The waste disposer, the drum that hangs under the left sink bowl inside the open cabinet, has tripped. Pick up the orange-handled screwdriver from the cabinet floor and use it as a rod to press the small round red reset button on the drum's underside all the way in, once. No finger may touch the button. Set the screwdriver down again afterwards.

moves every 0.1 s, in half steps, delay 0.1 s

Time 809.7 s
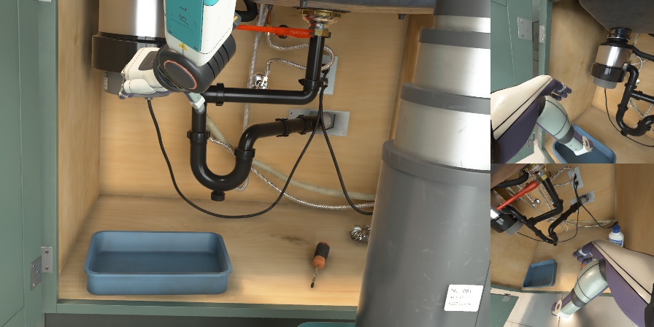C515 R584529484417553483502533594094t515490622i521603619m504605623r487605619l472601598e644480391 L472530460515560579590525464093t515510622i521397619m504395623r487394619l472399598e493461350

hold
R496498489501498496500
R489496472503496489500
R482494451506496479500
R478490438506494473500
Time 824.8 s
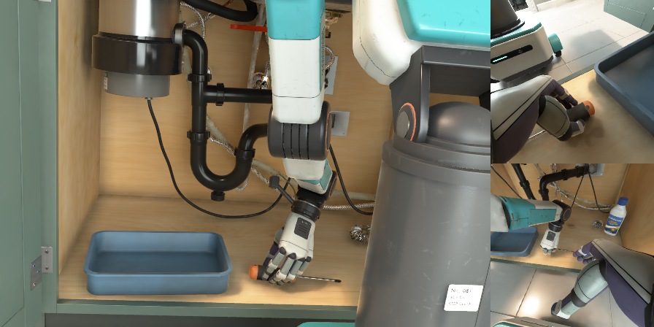C515 R577577463440579484505524597094t515490622i521603619m504605623r487605619l472602598e643506379 L524627507459590515500483599030t516478622i521433623m504432623r487433619l472436608e526541460

Lt499510500i500489500m500489500r500484500l499485499
Lt499510499i500488499m500489499r500483500l500487499
Lt500509499i500490499m500491499r500477499l501489498
Lt500505500m500494500r500479498l501491498
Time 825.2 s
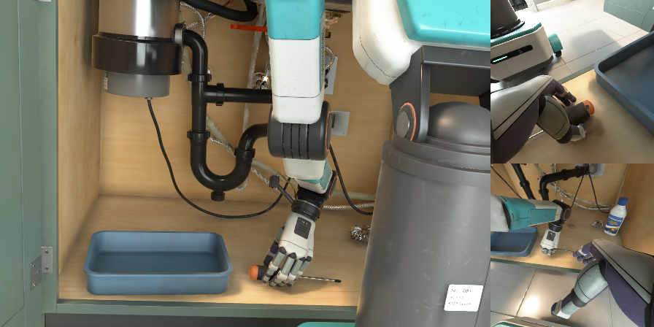C515 R577577463440579484505524597094t515490622i521603619m504605623r487605619l472602598e643506379 L524627507459590515500483599051t515487622i521421624m504420623r488424619l472421607e526541461

Lt500501500r499482498
L499504496r499487499
Lr498492500
Lr498493500
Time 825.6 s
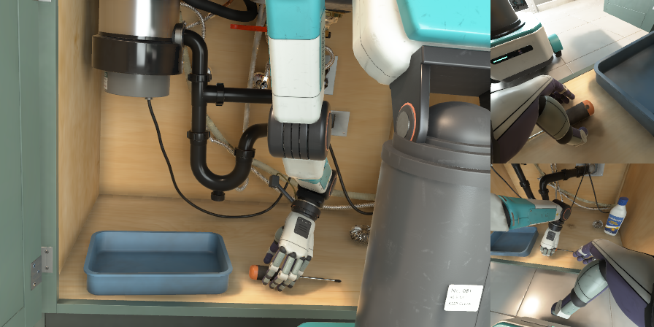C515 R577577462440579484505524597094t515490622i521603619m504605623r487605619l472602598e643506379 L524627507459590515500483599061t515491622i521415623m504414623r489408617l473413605e526541461

Lr498495500
R500500500 Lr497497501
L503496495r497499501
L508482493r497500501
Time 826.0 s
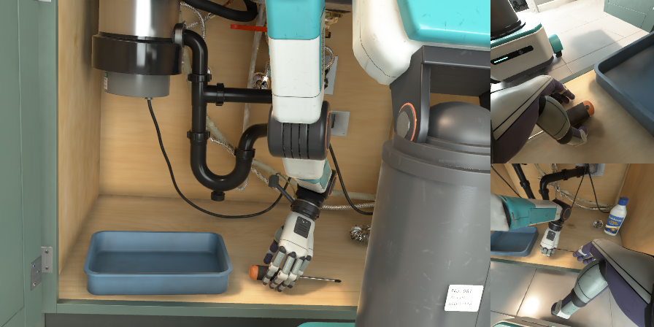C515 R577577462440579484504524597094t515490622i521603619m504605623r487605619l472602598e643506379 L524627507459590515499484599061t515491622i521415623m504414623r489407618l473413605e526541461

L515464493503504501500r498502501
L518452492504510501500r501506501
L516454491504518501500r501507500e489512457
L506464492503528503500e472512465
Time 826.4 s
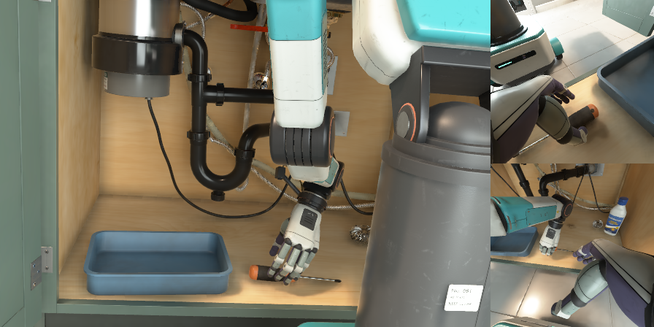C515 R577577462440579484505524597094t515490622i521603619m504605623r487605619l472602598e643506379 L527620506460590518503482598061t515491622i521415623m504414623r486408620l473413605e527542454

L498476492503536503500r501503500e467510469
L495484491505536503500e467508469
L494488494505536503500e467506470
L494492495504536505500e479506467
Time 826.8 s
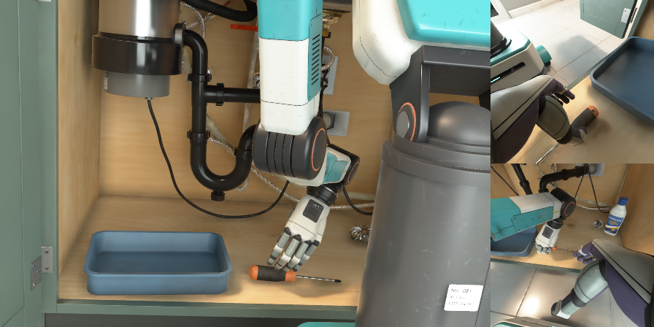C515 R577577462440579484505524597094t515490622i521603619m504605623r487605619l472602598e643506379 L528614504464588530527479594061t515491622i521415623m504414623r488413620l473413605e520545447

L492492496504536505500e494506460
L492494496505536503500e499504452
L492494496506536505500e501502451
L492494496504538507500
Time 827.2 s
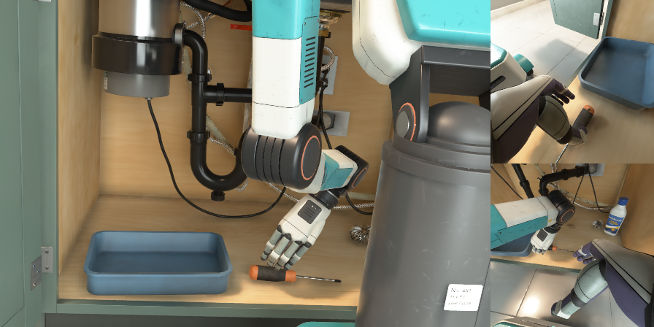C515 R577577463440579484504524597094t515490622i521603619m504605623r487605619l472602598e643506379 L526612504472587541552477583061t515491622i521415623m504414623r488414620l473413605e518546438

L492496496504538505500
L493498498504536505500
L493498498504534507500
L491500499504536507500
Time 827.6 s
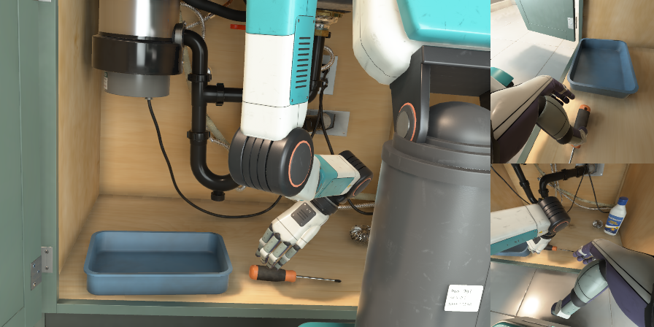C515 R577577462440579484505524597094t515490622i521603619m504605623r487605619l472602598e643506379 L526612503481584551574478564061t515491622i521415623m504414623r488414620l473413605e512546431

L493502498504536505500
L493500498504536505500
L493500498504536507500
L493500498504536507500
